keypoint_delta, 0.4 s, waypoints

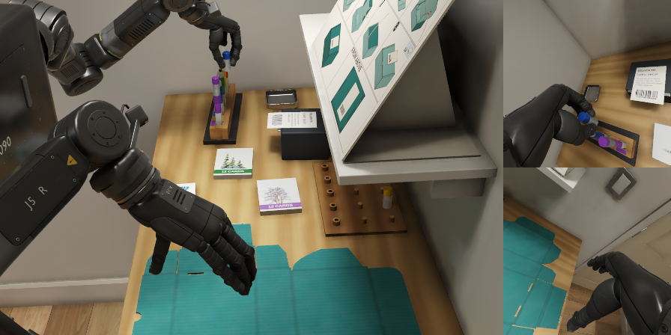R -90 545 618, 0 100 0, 99 0 -17, 96, tips 15 -12 123, 21 106 124, 4 106 125, -13 107 122, -28 104 102. L -88 608 1416, 1 100 1, -75 2 -66, 9, tips 15 -34 124, 24 -58 125, 6 -58 125, -10 -43 56, -22 -42 51. Base. Camera 807, -3 54 84, 100 5 0

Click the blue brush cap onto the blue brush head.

R501500500498499500498501500 L474509533504499502491500490t501492497i498507498m500504498r500500500l500500500 B500500500
